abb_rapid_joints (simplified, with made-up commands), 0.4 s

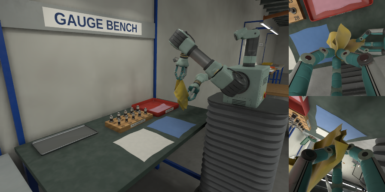R joints 79 52 -88 121 -84 45 44, 417 -50 998, 1 81 -59, -100 0 -1, 4, tips 0 -7 146, 8 7 147, -9 7 147. L joints 131 17 -107 100 -90 95 -26, 457 31 1168, 17 0 -99, 27 -96 4, 5, tips 0 8 146, 10 -7 147, -10 -6 147. Torso joints 373. Base. Camera -192 1156 1372, 64 -72 -26, -75 -67 0
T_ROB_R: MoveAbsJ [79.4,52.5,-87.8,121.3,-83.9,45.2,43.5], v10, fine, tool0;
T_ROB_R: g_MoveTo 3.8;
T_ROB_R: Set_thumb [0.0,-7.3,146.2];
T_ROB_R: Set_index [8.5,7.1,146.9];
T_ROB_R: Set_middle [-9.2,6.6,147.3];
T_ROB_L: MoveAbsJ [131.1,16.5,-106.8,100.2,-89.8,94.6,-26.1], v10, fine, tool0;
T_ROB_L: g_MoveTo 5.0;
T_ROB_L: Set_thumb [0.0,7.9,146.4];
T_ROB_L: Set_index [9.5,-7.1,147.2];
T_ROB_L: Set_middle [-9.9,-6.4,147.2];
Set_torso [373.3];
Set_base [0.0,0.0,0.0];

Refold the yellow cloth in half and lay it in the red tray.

T_ROB_R: MoveAbsJ [88.4,50.3,-92.3,122.1,-92.5,54.5,51.0], v100, fine, tool0;
T_ROB_R: g_MoveTo 0.0;
T_ROB_R: Set_thumb [0.0,-2.2,143.7];
T_ROB_R: Set_index [9.0,4.7,146.4];
T_ROB_R: Set_middle [-8.0,4.3,146.9];
T_ROB_L: MoveAbsJ [130.3,18.5,-109.3,103.0,-89.8,92.5,-10.5], v60, fine, tool0;
T_ROB_L: g_MoveTo 0.5;
T_ROB_L: Set_thumb [0.0,4.3,144.7];
T_ROB_L: Set_index [9.0,-5.0,146.8];
T_ROB_L: Set_middle [-8.0,-5.0,146.9];
